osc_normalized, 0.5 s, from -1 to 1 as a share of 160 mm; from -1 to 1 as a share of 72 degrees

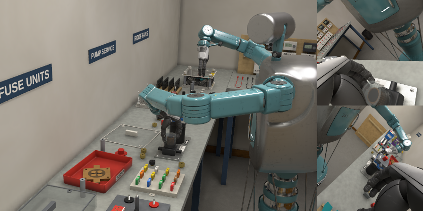R 433 -361 253, 0 0 -100, 0 100 0, 34, tips 15 22 124, 24 71 125, 6 71 125. L 480 138 85, -1 -1 -100, 58 81 -1, 50, tips 15 -14 124, 24 -79 125, 6 -80 125. Base. Camera 184 1537 699, 23 -92 -32, -97 -26 4

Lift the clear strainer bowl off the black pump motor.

[0.000, 0.000, 0.000, 0.000, 0.000, 0.000, 0.30, 0.000, 0.000, 0.000, 0.000, 0.000, 0.000, 0.000, 0.000, 0.000, 0.001, -0.001, 0.001, -0.002, -0.002, -0.804, -0.05, 0.000, 0.000, 0.000, 0.000, 0.000, 0.000, 0.000, 0.000, 0.000, 0.000, 0.000, 0.000]
